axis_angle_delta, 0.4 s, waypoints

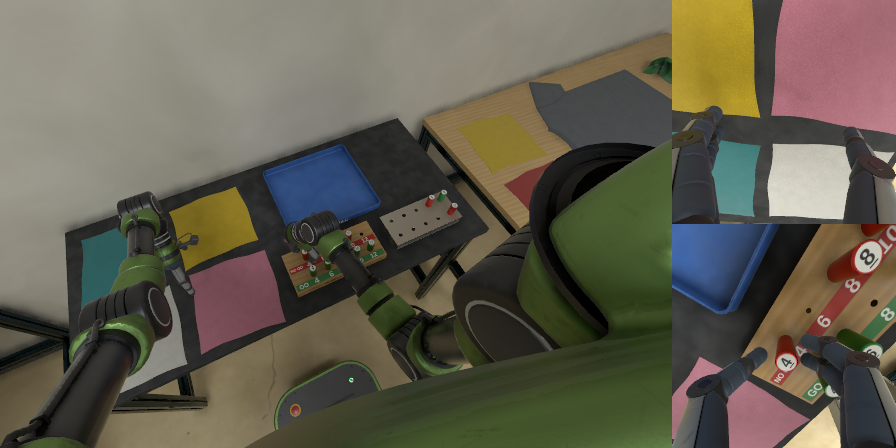R 505 -118 66, 2 -4 -100, -78 -62 1, 36, tips 0 -27 145, 12 26 147, -12 26 146. L 600 221 85, 0 0 -100, -100 0 0, 126, tips 0 75 145, 12 -74 147, -12 -74 147. Base. Camera 95 -29 945, 45 -22 -86, -43 -90 0

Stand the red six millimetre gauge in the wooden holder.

right position: 0.0 -0.3 4.6; gripper: 3.6; thumb: 0.0 0.0 0.0; index: 0.0 0.1 0.0; middle: 0.0 0.0 0.0
left position: 0.0 0.0 0.0
base: 0.0 0.0 0.0
